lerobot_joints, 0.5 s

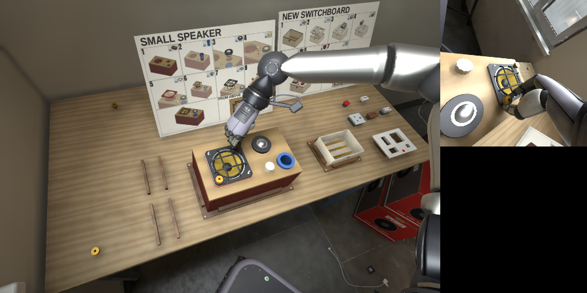R joints 134 70 30 99 -40 -59 -80, 439 -258 143, 0 -2 -100, 13 99 -2, 4, tips 11 28 104, 13 52 105, 5 37 54, -8 35 48. Torso joints 802. Base. Camera 338 49 630, 23 -47 -85, -82 -56 9
{"j1.pos": 134.1, "j2.pos": 69.6, "j3.pos": 29.8, "j4.pos": 98.5, "j5.pos": -40.3, "j6.pos": -59.0, "j7.pos": -80.3, "grip.pos": 5, "thumb_x.pos": 10.9, "thumb_y.pos": 27.7, "thumb_z.pos": 103.6, "index_x.pos": 12.8, "index_y.pos": 51.8, "index_z.pos": 105.3, "middle_x.pos": 5.3, "middle_y.pos": 37.1, "middle_z.pos": 54.1, "ring_x.pos": -8.4, "ring_y.pos": 35.1, "ring_z.pos": 48.1, "t1.pos": 801.7, "forward.pos": 0.0, "left.pos": 0.0, "turn_left.pos": 0.0}

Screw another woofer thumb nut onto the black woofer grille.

{"j1.pos": 154.2, "j2.pos": 92.7, "j3.pos": 20.1, "j4.pos": 124.5, "j5.pos": -104.7, "j6.pos": -51.0, "j7.pos": 15.1, "grip.pos": 0, "thumb_x.pos": 15.2, "thumb_y.pos": 33.6, "thumb_z.pos": 102.6, "index_x.pos": 14.7, "index_y.pos": 43.2, "index_z.pos": 102.3, "middle_x.pos": 5.3, "middle_y.pos": 38.2, "middle_z.pos": 52.1, "ring_x.pos": -8.4, "ring_y.pos": 35.3, "ring_z.pos": 48.0, "t1.pos": 802.0, "forward.pos": 0.1, "left.pos": 0.0, "turn_left.pos": 0.0}
